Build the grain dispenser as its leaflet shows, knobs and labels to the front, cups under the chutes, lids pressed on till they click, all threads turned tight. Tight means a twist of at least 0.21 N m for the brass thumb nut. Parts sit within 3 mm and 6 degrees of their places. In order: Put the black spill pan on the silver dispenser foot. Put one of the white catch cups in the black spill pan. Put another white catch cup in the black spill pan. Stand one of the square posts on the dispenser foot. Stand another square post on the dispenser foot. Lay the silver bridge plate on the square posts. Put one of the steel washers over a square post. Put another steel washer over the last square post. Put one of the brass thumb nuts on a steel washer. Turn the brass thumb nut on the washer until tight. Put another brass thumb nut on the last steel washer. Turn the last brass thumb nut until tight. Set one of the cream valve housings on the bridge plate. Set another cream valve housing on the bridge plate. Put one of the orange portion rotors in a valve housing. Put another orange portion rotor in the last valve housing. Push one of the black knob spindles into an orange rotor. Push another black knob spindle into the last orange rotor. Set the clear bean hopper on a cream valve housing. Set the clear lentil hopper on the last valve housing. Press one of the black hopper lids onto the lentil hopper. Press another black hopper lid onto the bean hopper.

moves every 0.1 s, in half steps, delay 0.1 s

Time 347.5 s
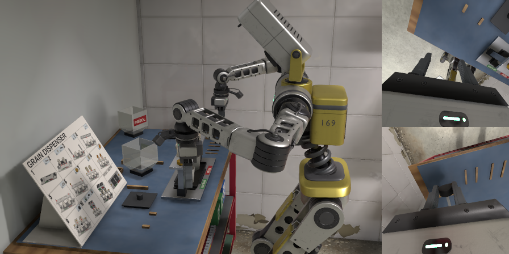C521 R533692767500600500478500402032e604627780 L494667577499600500493500600066e546624528

R492456391
R493456389499500498500
R493454387
R495454386499500496500e421456485
R493454387e417448479
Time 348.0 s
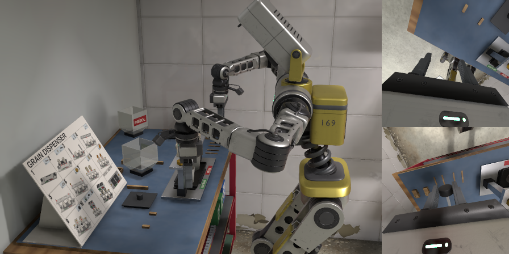C521 R530678734502600500478501402032e586618779 L494667577499600500493500600066e546624528

R492454385
R493454387497500499500
R493456393
R493462410
R494470429e449464456
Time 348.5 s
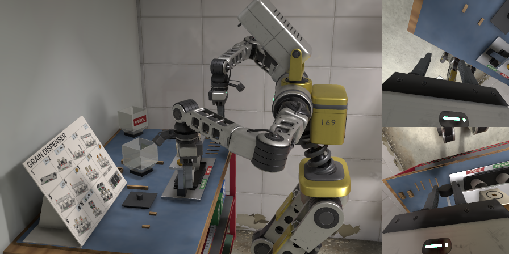C521 R528666705503600500478501402032e563606768 L494667577499600500493500600066e546624528

R495478448497500499500e465472466
R496484461
R498488467
R499488468
R498486467
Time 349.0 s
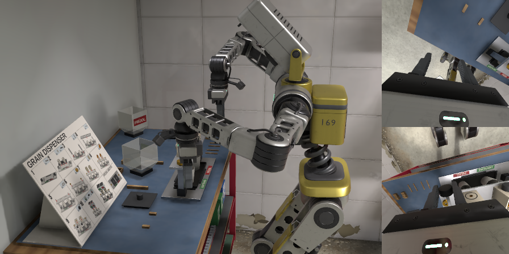C521 R527661694503600499478500402032e555600760 L494667577499600500493500600066e546624528

R496486467
R497488469
R499488468
R498488467
R498488467499500498500
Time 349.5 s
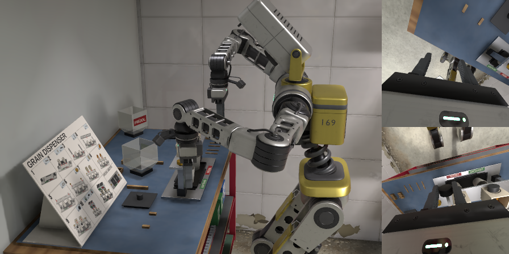C521 R526658685503600499478500402032e549597753 L494667577499600500493500600066e546624528

R498490467
R499494468
R498508477
R499522487
R500530496
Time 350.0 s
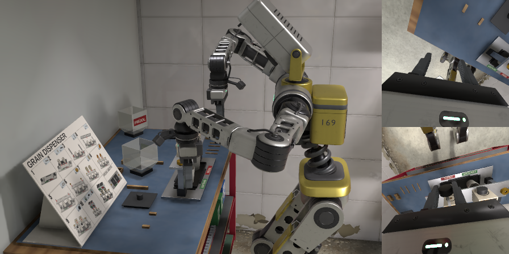C521 R526658678504600499478500402032e545595747 L494667577499600500493500600066e546624528

R501530497
R499530498
R500530500e494506496
R500530500
R500532500
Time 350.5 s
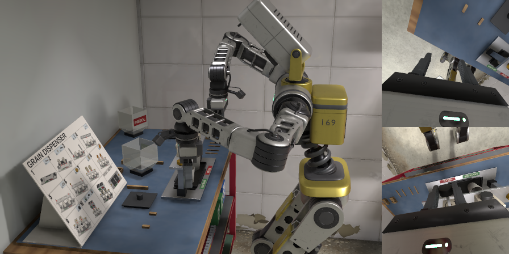C521 R526667677504600499478500402032e542599746 L494667577499600500493500600066e546624528

R500536500
R501534502
R500520500
hold
hold
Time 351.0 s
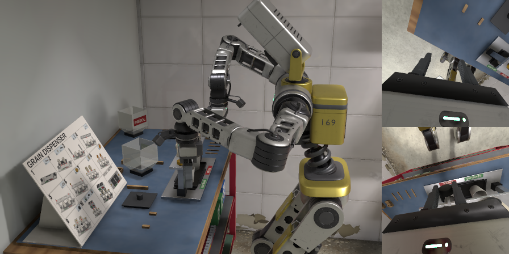C521 R526674677504600499478500402032e541602746 L494667577499600500493500600066e546624528

R500500500
hold
R496500501
R493500503
R489500504
R489500504500502500500
R490500502
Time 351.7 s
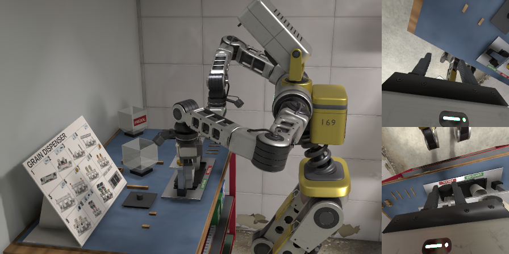C521 R524674678504600499478500403032e541602746 L494667577499600500493500600066e546624528

R490500502
R488500502
R488500502
R490500502
R490500502
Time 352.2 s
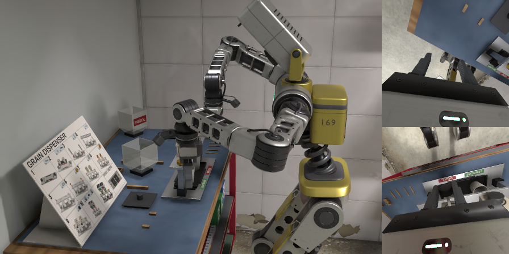C521 R521674679504600499477500403032e540603746 L494667577499600500493500600066e546624528

R488500502
R488500502
R490500502
R490500502
R490500502
